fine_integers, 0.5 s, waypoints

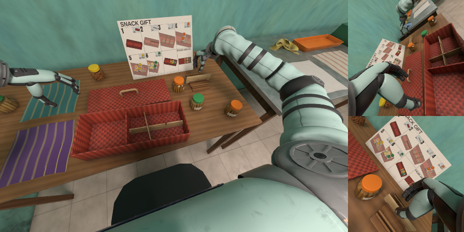R 600 -312 151, -1 2 -100, 99 14 -1, 26, tips 13 20 104, 18 59 105, 4 59 105. L 451 220 252, 0 0 -100, -57 82 0, 56, tips 13 -5 104, 18 -74 105, 3 -73 105. Base. Head -17 52. Camera 134 -22 543, 48 -18 -86, -29 -96 4
60039,-31240,15125,-20503,-23522,-153,2575,1299,2020,10441,1772,5853,10503,389,5857,10483,45086,21980,25242,-9367,29937,-18,5583,1267,-515,10429,1798,-7370,10550,334,-7346,10542,0,0,0,-2998,9017

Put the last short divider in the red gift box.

64271,-36112,11861,-22624,-21780,105,2602,1310,1994,10444,1769,5860,10501,391,5864,10480,45092,21988,25237,-9368,29943,-31,5600,1266,-553,10404,1799,-7389,10549,338,-7365,10544,3,-7,0,-2994,9017
